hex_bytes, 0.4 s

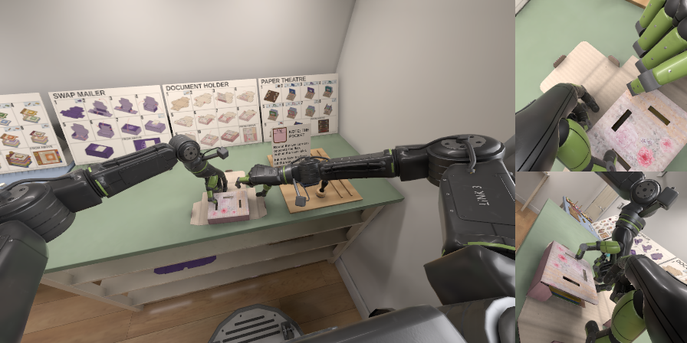R -33 468 384, -50 85 13, -86 -51 6, 39, tips 15 10 115, 15 85 116, 6 44 74, -10 40 66, -21 39 59. L -133 492 375, 15 86 -48, -23 -44 -87, 40, tips 15 -9 115, 15 -84 117, 6 -44 74, -10 -40 66, -21 -39 60. Base. Head -12 44. Camera 1315, 0 70 72, 100 0 0

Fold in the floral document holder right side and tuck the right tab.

7997567C591671C90A96580080080080080080080080080080080080080080080080080080080080080087980E805802800800800800800800800800800800800800800800800800800
